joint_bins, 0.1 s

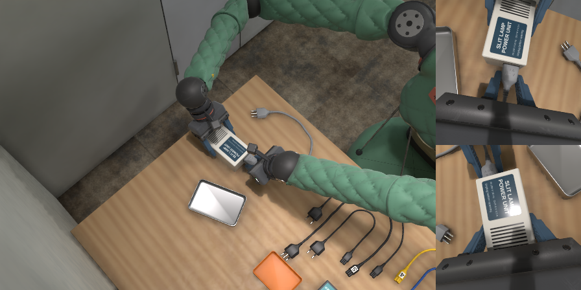R joints 52 61 -39 108 -75 95 -57, 699 -355 31, -9 51 -86, 99 17 0, 75. L joints 130 3 -132 107 -38 15 -19, 666 -244 35, 9 -55 -83, -99 -17 0, 29. Torso joints 446. Camera 1048 175 1506, -21 -33 -92, -80 60 -3

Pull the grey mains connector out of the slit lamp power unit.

128 128 128 128 128 128 128 150 128 129 128 129 128 129 128 2 128
